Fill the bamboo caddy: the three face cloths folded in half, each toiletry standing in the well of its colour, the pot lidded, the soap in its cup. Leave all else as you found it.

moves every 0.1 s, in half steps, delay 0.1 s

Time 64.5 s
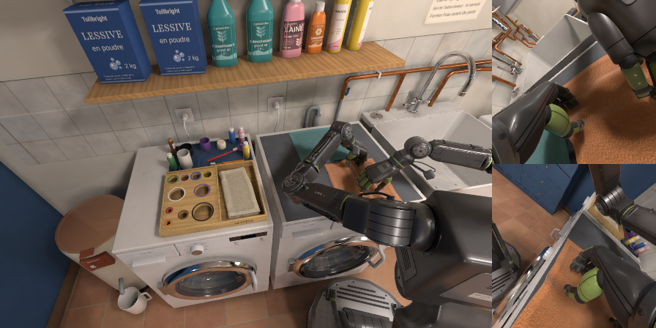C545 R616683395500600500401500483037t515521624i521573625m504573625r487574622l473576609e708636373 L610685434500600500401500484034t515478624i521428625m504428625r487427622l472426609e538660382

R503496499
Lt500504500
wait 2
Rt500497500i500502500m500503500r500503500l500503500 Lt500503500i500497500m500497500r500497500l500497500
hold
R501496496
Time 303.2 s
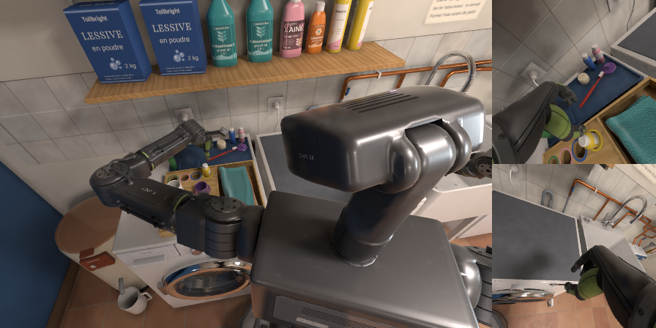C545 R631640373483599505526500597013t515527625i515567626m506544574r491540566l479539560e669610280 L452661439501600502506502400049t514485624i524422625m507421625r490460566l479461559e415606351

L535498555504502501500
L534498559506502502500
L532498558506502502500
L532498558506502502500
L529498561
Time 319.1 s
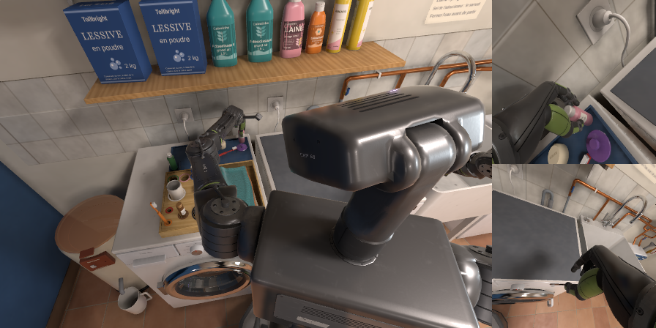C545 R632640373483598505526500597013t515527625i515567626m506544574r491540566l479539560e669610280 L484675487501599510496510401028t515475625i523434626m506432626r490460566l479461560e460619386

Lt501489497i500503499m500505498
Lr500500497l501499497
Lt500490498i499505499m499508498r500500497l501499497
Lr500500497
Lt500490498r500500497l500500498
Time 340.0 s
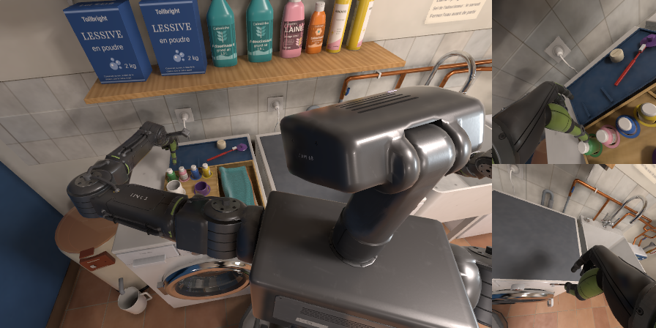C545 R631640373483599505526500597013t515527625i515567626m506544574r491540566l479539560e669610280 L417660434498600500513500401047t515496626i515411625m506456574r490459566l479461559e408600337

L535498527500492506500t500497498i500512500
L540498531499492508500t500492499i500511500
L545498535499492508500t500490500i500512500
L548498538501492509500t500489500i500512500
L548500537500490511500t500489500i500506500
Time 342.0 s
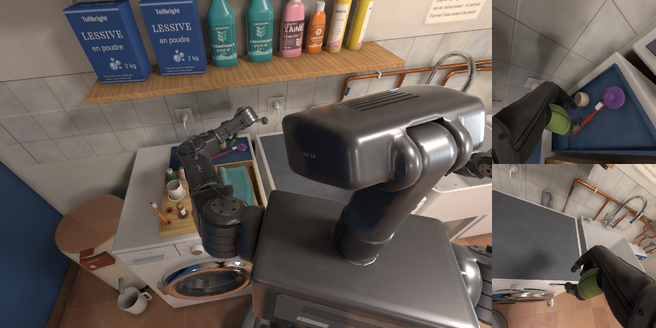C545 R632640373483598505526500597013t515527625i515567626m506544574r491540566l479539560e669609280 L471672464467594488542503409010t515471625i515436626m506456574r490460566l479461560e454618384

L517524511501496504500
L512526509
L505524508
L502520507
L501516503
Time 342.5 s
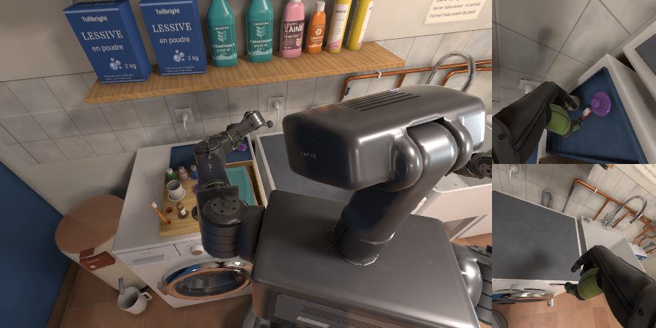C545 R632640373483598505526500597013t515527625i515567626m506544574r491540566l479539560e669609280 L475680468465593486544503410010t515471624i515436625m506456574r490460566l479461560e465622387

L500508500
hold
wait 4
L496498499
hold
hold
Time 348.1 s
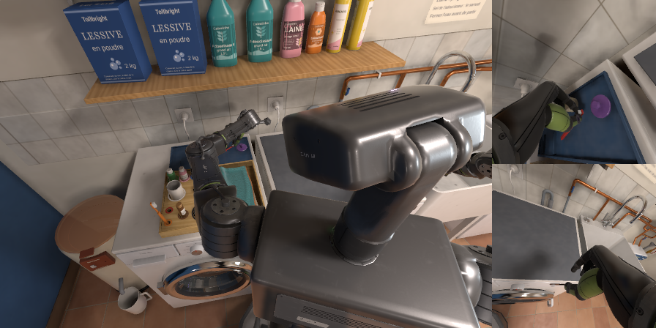C545 R632640373483598505526500597013t515527625i515567626m506544574r491540566l479539560e669609280 L476677468475597491543503410000t515464625i516444626m506455565r490458557l478458552e459620385

L491486495506502483500
L492484493506502483500
L492484493507502481500
L492482493507502479500
L492480493507502479500
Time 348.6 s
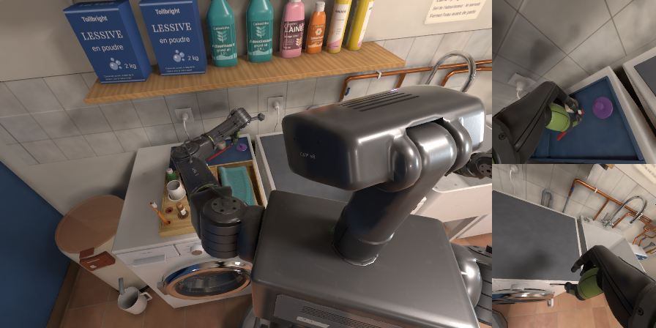C545 R632640373483598505526500597013t515527625i515567626m506544574r491540566l479539560e669609280 L474673467494600499542501409000t515464625i516444626m506455565r490458557l478458552e447620380

L492480493507502479500
L490480492507502479500
L490480492507502479500
L491480490507502479500
L491478490507502479500
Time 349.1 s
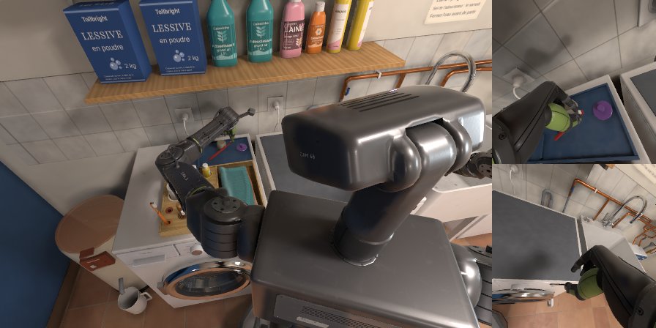C545 R632640373483598505526500597013t515527625i515567626m506544574r491540566l479539560e669609280 L473667466513599506540500408000t515464625i516444626m506455565r490458557l478458552e437619374

L491478490507502479500
L491478490507504479500
L491476490507504479500
L491476488507504479500
L492472487507504479500
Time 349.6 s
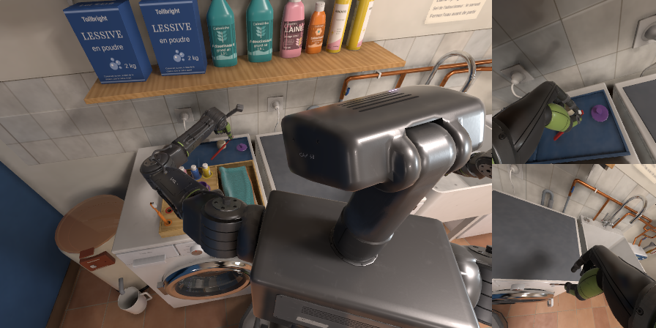C545 R632640373483598505526500597013t515527625i515567626m506544574r491540566l479539560e669609280 L471662464530595512537500407000t515464624i516444626m506455565r490458557l478458552e431618369

L490472486507504481500
L490472486507504479500
L490472486507504479500
L491470484507504479500
L489470483507504479500
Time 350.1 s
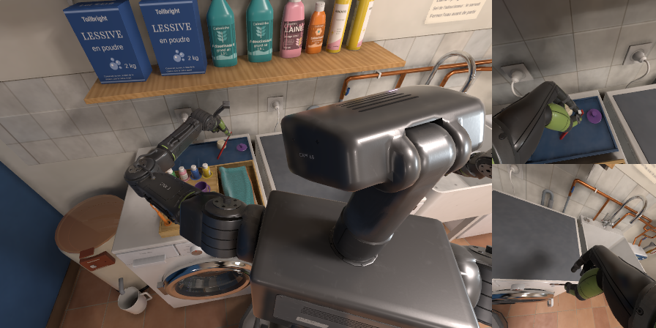C545 R631640373483598505526500597013t515527625i515567626m506544574r491540566l479539560e669610280 L469653460550585517533500406000t515464624i516444626m506455565r490458557l478458552e422615360

L487470483507504479500
L488470481507506481500
L488470481507506481500
L484472479506506479500
L482470479506506479500
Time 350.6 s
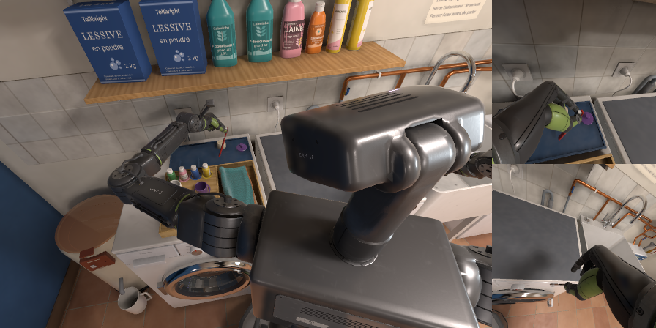C545 R631640373483598505526500597013t515527625i515567626m506544574r491540566l479539560e669610280 L466645456566573519528500404000t515464625i516444626m506455565r490458557l478458552e416612352

L478470477505508481500
L477472475502508482500
L475472476502506482500
L475472476504506482500
L477476477504506484500
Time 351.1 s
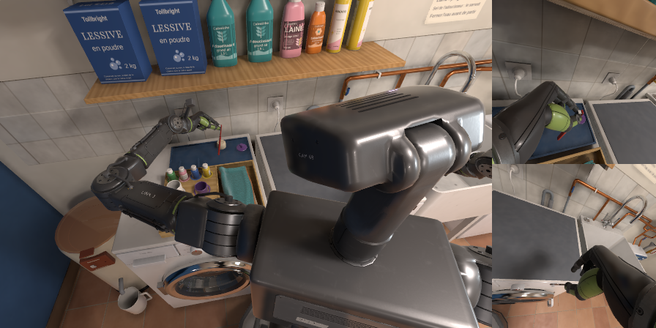C545 R631640373483598505526500597013t515527625i515567626m506544574r491540566l479539560e669610280 L461638451578561517523499403000t515464624i516444626m506455565r490458557l478458552e412608346

L478478477503506486500
L480478478502506488500
L483480481502504488500
L485484484503504491500
L488488485503504492500
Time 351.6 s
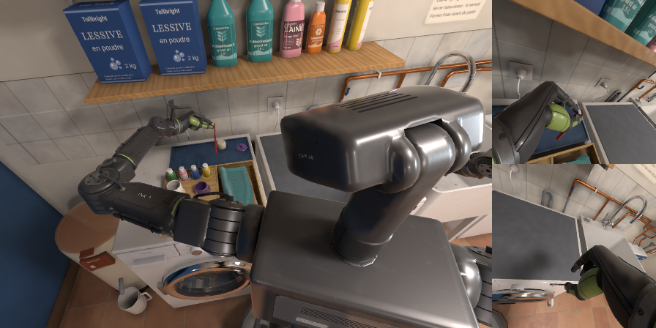C545 R631640373483599505526500597013t515527625i515567626m506544574r491540566l479539560e669610280 L456632445585551515518500402000t515464624i516444626m506455565r490458557l478458552e410603340

L490488488502502494500
L493490489499502496500
L496492492
L499496496501500498500
hold
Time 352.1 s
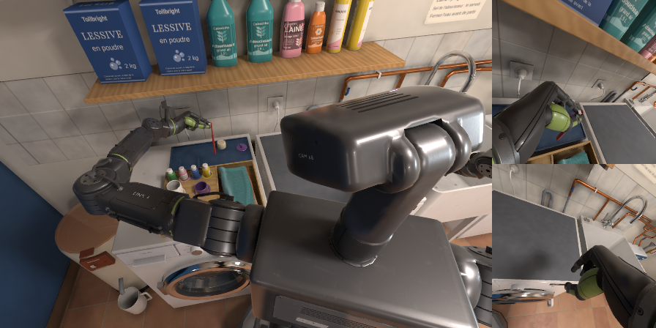C545 R631640373483599505526500597013t515527625i515567626m506544574r491540566l479539560e669610280 L454630443587547514516500401000t515464624i516444626m506455565r490458557l478458552e409601338

hold
hold
hold
hold
L503498497
hold
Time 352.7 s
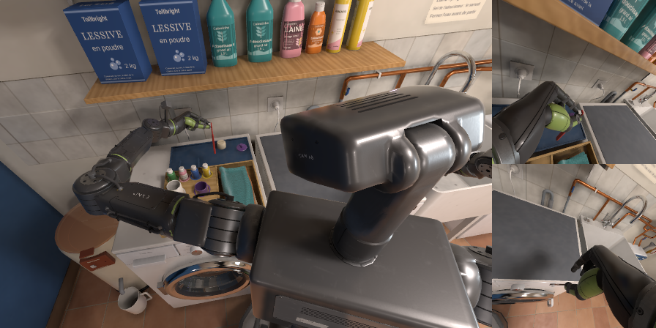C545 R631640373483599505526500597013t515527625i515567626m506544574r491540566l479539560e669610280 L454630443587546514516500401000t515464624i516444626m506455565r490458557l478458552e409601338

hold
L501496496
hold
L499496496
L496494492
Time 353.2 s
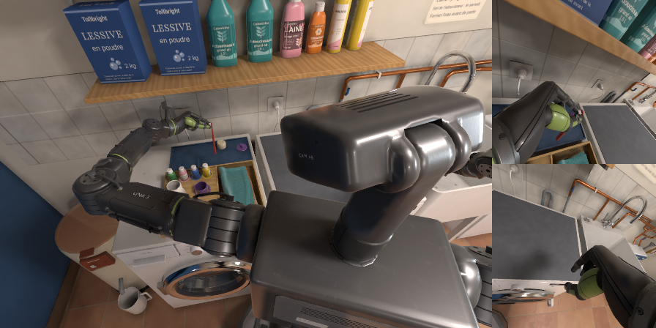C545 R631640373483599505526500597013t515527625i515567626m506544574r491540566l479539560e669610280 L454630443587546514516500401000t515464624i516444626m506455565r490458557l478458552e409601338

L493490489500502500500
L492488487
L491486484500502500500
L490486481
L488484479501504498500
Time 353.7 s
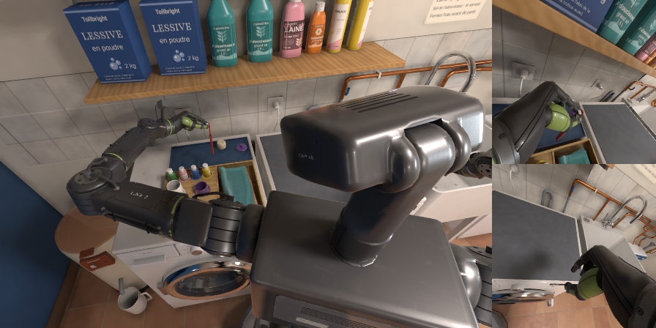C545 R631640373483599505526500597013t515527625i515567626m506544574r491540566l479539560e669610280 L452628440588546513515500401000t515464624i516444626m506455565r490458557l478458552e408598336

L485484477e495488485
L484484475500504500500e494494481
L482484472500506500500e495496479
L481490470501506498500e494500481
L478492467501504498500e492504474
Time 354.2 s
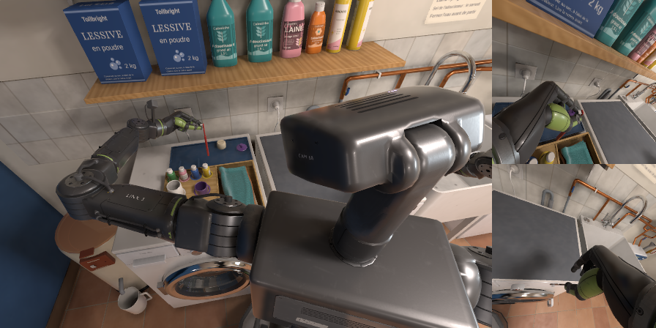C545 R631640373483599505526500597013t515527625i515567626m506544574r491540566l479539560e669610280 L446624433589545509510500401000t515464624i516444626m506455565r490458557l478458552e407595330

L477494464501506498500e494504475
L475496463500506500500e494508476
L472496465500506500500e496504475
L475494463501506498500e495504477
L473496463501506498500t501492498i502510496r500499500e496508475
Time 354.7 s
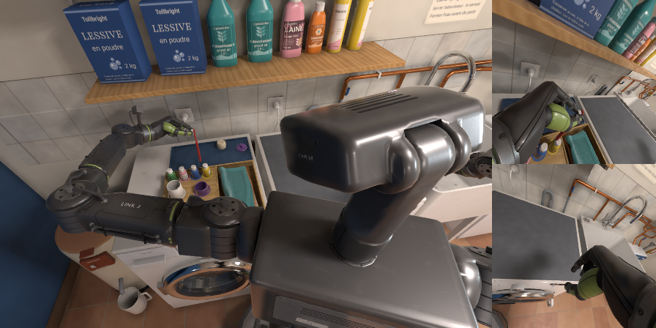C545 R631640373483599505526500597013t515527625i515567626m506544574r491540566l479539560e669610280 L439624423590544505506500400000t515464624i516444626m506455565r490458557l478458552e405596323

L473496463501506498500e497508480
L473498463500506500500e497506478
L473496463500506500500e498504482
L473496463499506497500i501508498e499504480
L475498463499506497500e499508480
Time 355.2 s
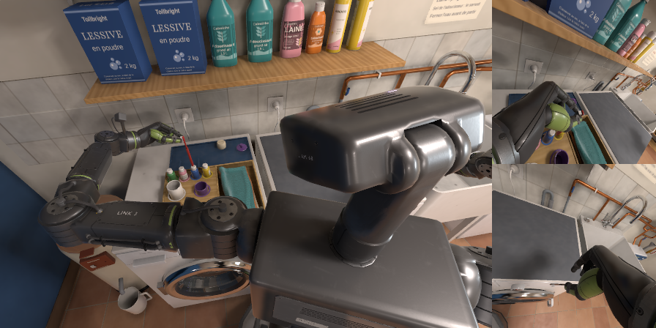C545 R631640373483599505526500597013t515527625i515567626m506544574r491540566l479539560e669610280 L432624414590543501501500400000t515465625i517446625m506455565r490458557l478458552e405598318

L475498463e499508480
L476498461500504500500e497508478
L476496460500506500500e497512478
Re500502500 L476498460500506500500e501518479
L476500460e501522479
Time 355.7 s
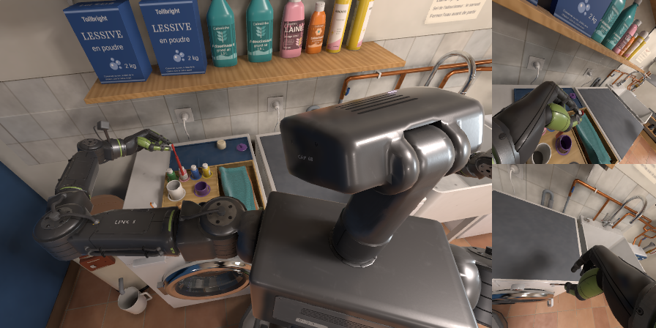C545 R631640373483599505526500597013t515527625i515567626m506544574r491540566l479539560e669610280 L424624403591542497497500400000t515464625i516445626m506455564r490458557l478458552e405600312

L476502460501504498500e501518479
Re500498500 L476504460501506498500e502522484
L478504460498506499500e503524486
L479504463500504500500e503522486
L479508463500504500500e503522486
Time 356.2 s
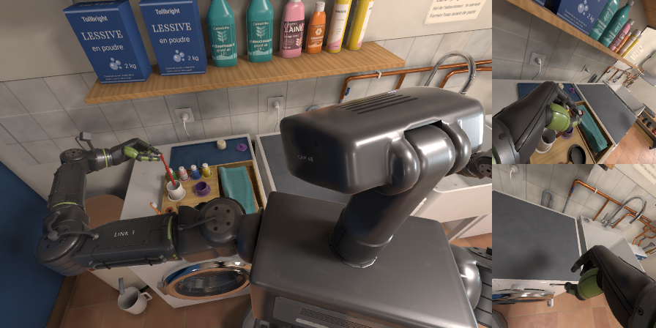C545 R631640373484599505526500597013t515527625i515567626m506544574r491540566l479539560e669609280 L418625392591541494493500400000t515464625i516445626m506455564r490458557l478458552e405606307

L481506465500504500500e503524491
L482510468500504500500e505526493
L484516473500504500500e506526496
L485522476e506530496
L490526480e504522495
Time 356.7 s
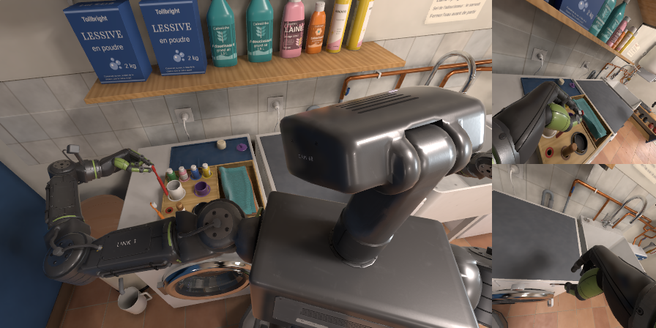C545 R631640372483599505526500597013t515527625i515567626m506544574r491540566l479539560e669609280 L412630384591540491490500401000t515464625i516445626m506455564r490458557l478458552e406613304

L493528485e504514495
L494524487e503510497
L498520493
L501518496t502491498
L501516498
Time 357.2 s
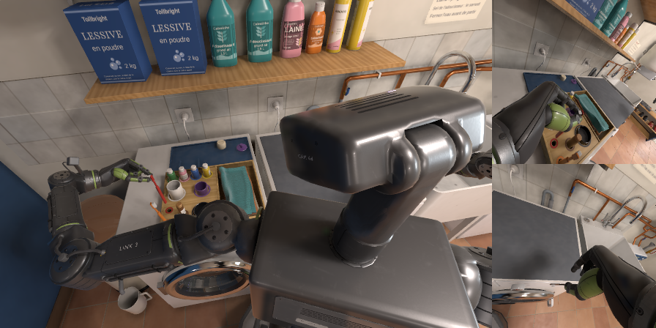C545 R631640372483599505526500597013t515527625i515567626m506544574r491540566l479539560e669609280 L410637380591540491490500401000t515464625i516445626m506455564r490458557l478458552e407618303

L501512498
L503508499
L503504499
hold
hold
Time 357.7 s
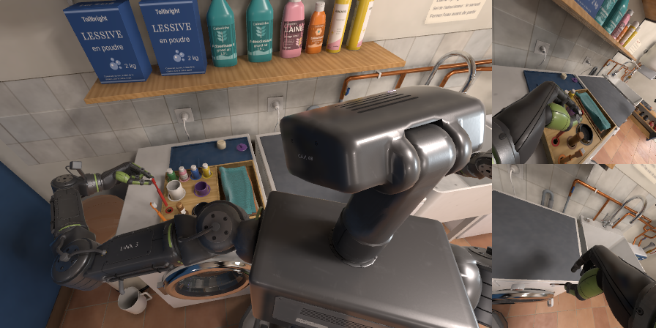C545 R631640372483599505526500597013t515527625i515567626m506544574r491540566l479539560e669609280 L410640380591540491490500401000t515464625i516445626m506455564r490458557l478458552e407618303

hold
hold
hold
L502498501
L503498503
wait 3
L501498498
L499498497498500499500
L497500497499500497500
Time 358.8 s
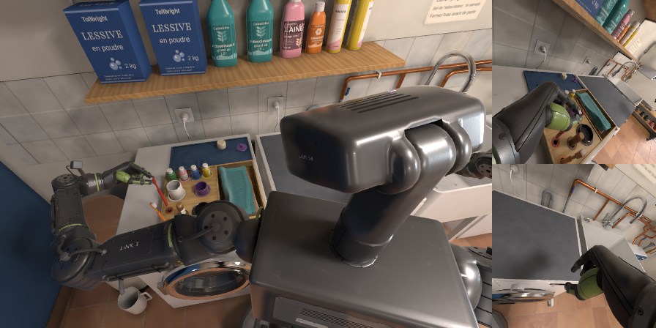C545 R631640372483599505526500597013t515527625i515567626m506544574r491540566l479539560e669609280 L410640380591540491490500401000t515464625i516445626m506455564r490458557l478458552e407618303

L497504497499500496500
L497504497499500496500
L497504497499500496500e502512505
L499508497498500495500e504518506
L499510496498500495500e504518506
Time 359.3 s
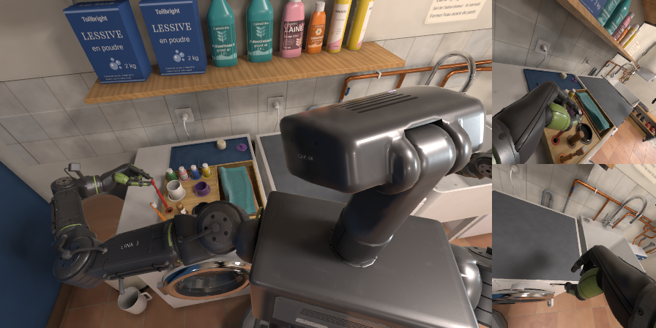C545 R631640372483599505526500597013t515527625i515567626m506544574r491540566l479539560e669609280 L409641380592537490490500401000t515464625i516445626m506455564r490458557l478458552e407620304

L499508497
L501510498
L503512499
L501512498
L501512498
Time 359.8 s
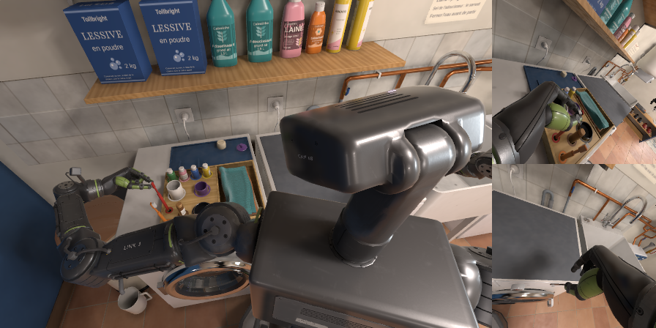C545 R631640373483599505526500597013t515527625i515567626m506544574r491540566l479539560e669609280 L409645379593535490490499401000t515464625i516445626m506455564r490458557l478458552e408623306

L502512501
L502514501
L503514499e503514503
L503512499e505518504
L501510498e505516504
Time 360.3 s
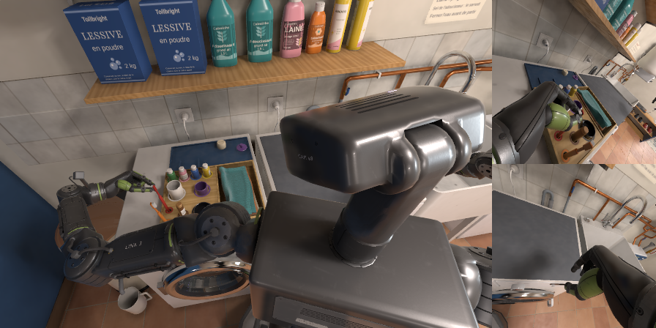C545 R631640372484599505526500597013t515527625i515567626m506544574r491540566l479539560e669609280 L409650379593534490490499401000t515464625i516445626m506455564r490458557l478458552e409625306

L501506498
L503504499
L502500501
hold
hold
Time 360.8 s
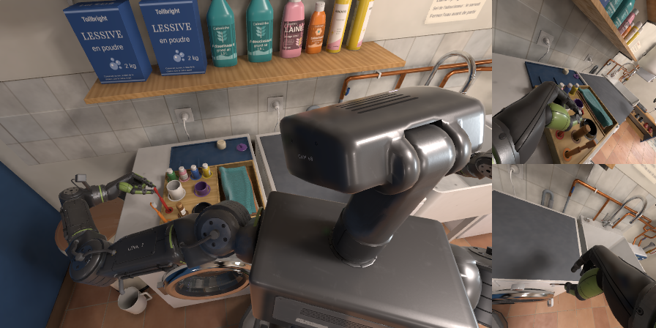C545 R631640372484599505526500597013t515527625i515567626m506544574r491540566l479539560e669609280 L408652379593534490490499401000t515464625i516445626m506455564r490458557l478458552e409627307

L503498499
hold
L500498500
hold
L500500500501500503500
L500502500
L500500500
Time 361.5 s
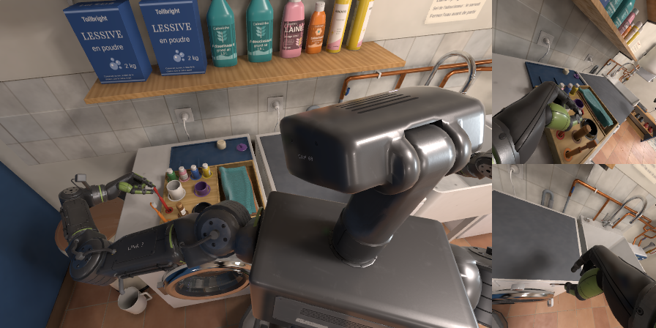C545 R631640373483599505526500597013t515527625i515567626m506544574r491540566l479539560e669609280 L408652379593535490490499401000t515464625i516445626m506455564r490458557l478458552e409627307

L500500500
hold
L503500499
hold
hold
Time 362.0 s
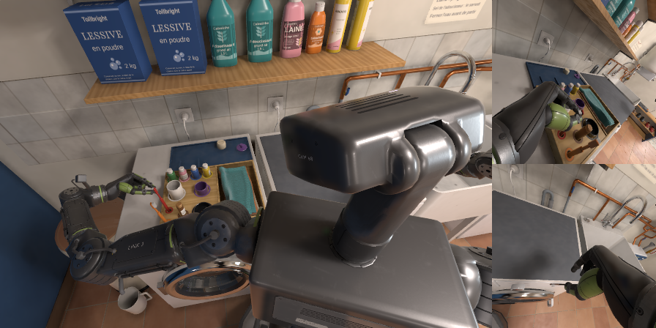C545 R631640373483599505526500597013t515527625i515567626m506544574r491540566l479539560e669609280 L408653380593536490490499401000t515464625i516445626m506455564r490458557l478458552e409627307

hold
L500500500
hold
hold
L501500498
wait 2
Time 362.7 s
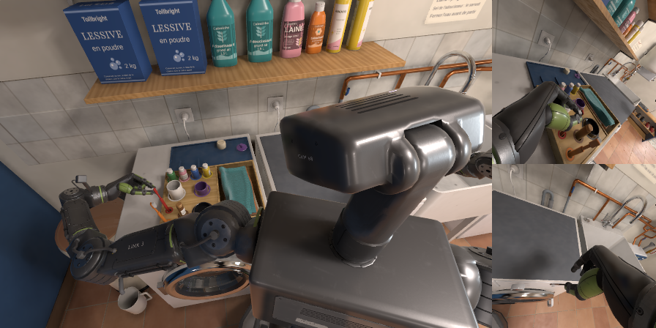C545 R631640373483599505526500597013t515527625i515567626m506544574r491540566l479539560e669609280 L408653379593535490490499401000t515464625i516445626m506455564r490458557l478458552e409627308

hold
Lt501496499i500504499
Lt501500500i500501500
Lt500502500i500498500
Lt500504500i500496500
Lt500509499i499489499m500500502r500500502l500500502
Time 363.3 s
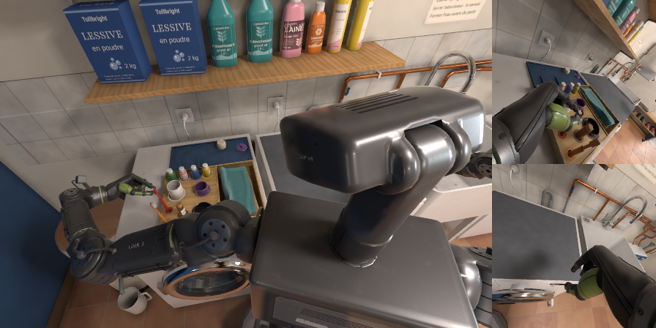C545 R631640373483599505526500597013t515527625i515567626m506544574r491540566l479539560e669609280 L408653379593536490490499401002t515466625i516443626m506455564r490458557l478458552e409627308

Li499489499m500501505r500500503l500502504
Lt500504499i499493499m500500504r500500504l500501503
Li500498500m500501506r500502505l501502503
Li500501500m500501505l501501503
Lr500502503
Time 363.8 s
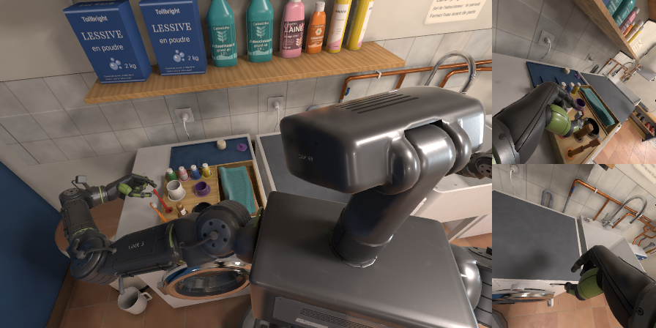C545 R631640373483599505526500597013t515527625i515567626m506544574r491540566l479539560e669609280 L408653379593536490490499401013t515473624i515433626m506457572r490459563l479461557e409627308

Lm500500502r500500502l500500502
Lr500500502l500500502
hold
Lm500500501
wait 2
L498496499
L496496499
L492492499
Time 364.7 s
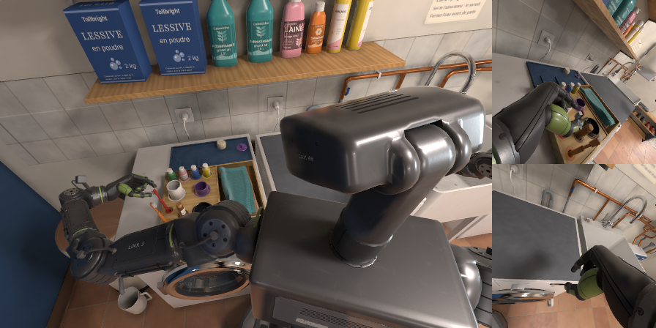C545 R631640372483599505526500597013t515527625i515567626m506544574r491540566l479539560e669609280 L407653379593536490490499401012t515473624i515434626m506457574r490460566l478461560e409627308

L487488500
L483482500
L480476501
L479464505
L480454510499500502500
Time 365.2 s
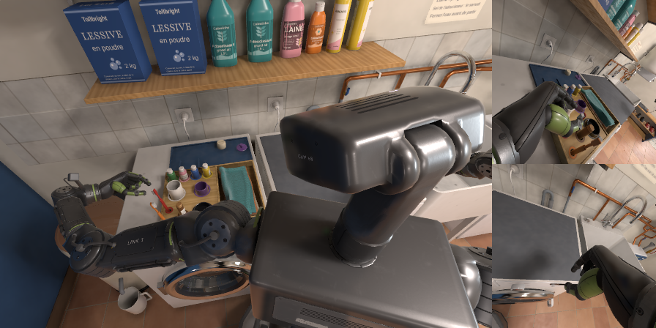C545 R631640373483599505526500597013t515527625i515567626m506544574r491540566l479539560e669609280 L402649380593535490490499401012t515473624i515434626m506457574r490460566l478461560e408623313

L486452514501498504500
L497456520502498507500
L507458528501496509500
L513460534500496511500
L517466536501496509500
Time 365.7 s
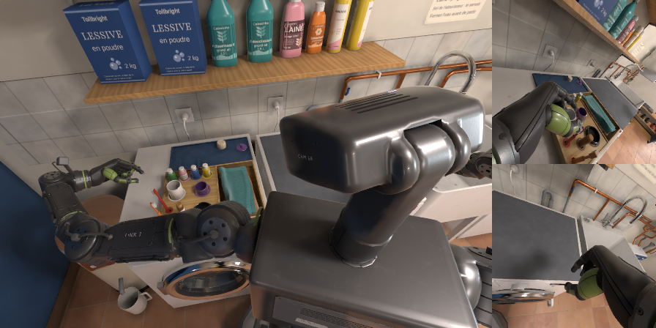C545 R631640373484599505526500597013t515527625i515567626m506544574r491540566l479539560e669609280 L400637386591541493492499400012t515473624i515434626m506457574r490460566l478461560e407618315

L518474532502496507500
L516482525502496507500
L512486519
L507490509501498503500
hold
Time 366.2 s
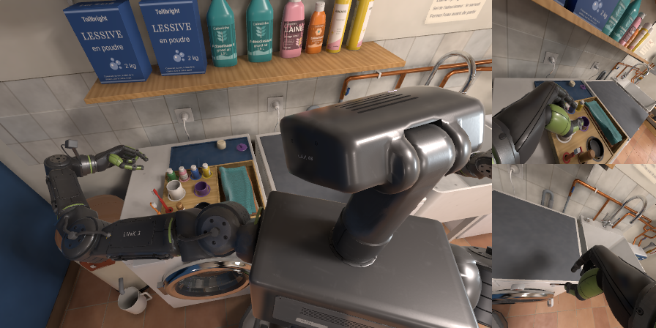C545 R631640373484599505526500597013t515527625i515567626m506544574r491540566l479539560e669609280 L404632393588546495495500400012t515473624i515434626m506457574r490460566l478461560e406616316

L503498499
hold
hold
Lt499504501i500494501m499500504
Lt499516502i500481502m499495522
Lt500529501i503473501m498472544
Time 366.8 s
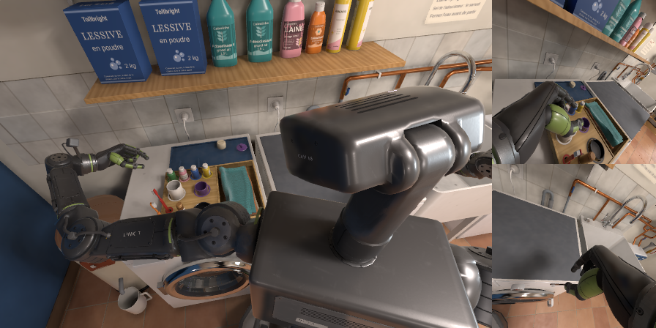C545 R631640373483599505526500597013t515527625i515567626m506544574r491540566l479539560e669609280 L404632394588547496495500400021t515477625i515427627m506457581r490460566l478461560e406616315

Lt501531499i506470498m498448545
Lt501525497i507478497m500444527
Lt500514497i506487497m503467507
Lm502483500
Lm501493500
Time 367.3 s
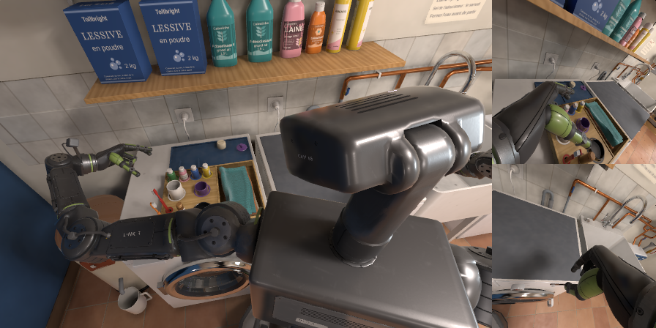C545 R631640373483599505526500597013t515527625i515567626m506544574r491540566l479539560e669609280 L404632394588547496495500400096t515512623i524395624m506399625r490460566l478461560e406616315

hold
Lt500499501i500501501m500499500
L509498503
L516498510501500503500i500503501
L522498514500500506500t500498501m500502500
